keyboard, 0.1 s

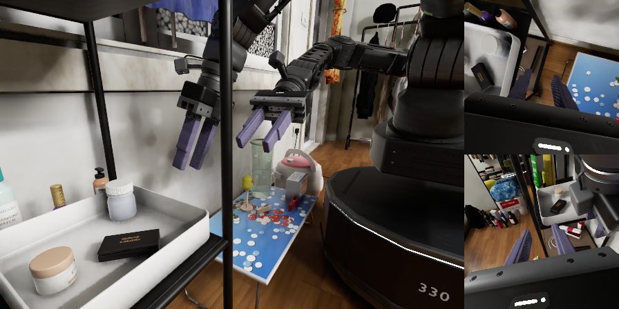R 40 88 393, -49 46 -74, -84 -2 55, 40. L -86 138 426, -34 93 -13, 46 29 84, 40. Camera 553, 0 28 96, 100 0 0

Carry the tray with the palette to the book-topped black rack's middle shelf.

esc
